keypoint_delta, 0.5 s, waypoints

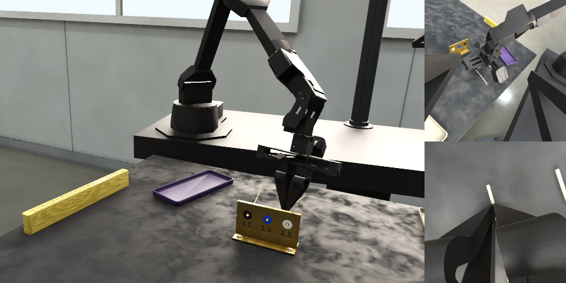R 151 317 638, -17 96 -24, -86 -2 52, 1. L 397 23 713, -92 37 -15, -17 -3 98, 66. Camera 1130, 1 29 96, 100 -4 0

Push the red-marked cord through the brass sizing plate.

R492474489497500501504500495 L500500500500500500500500500
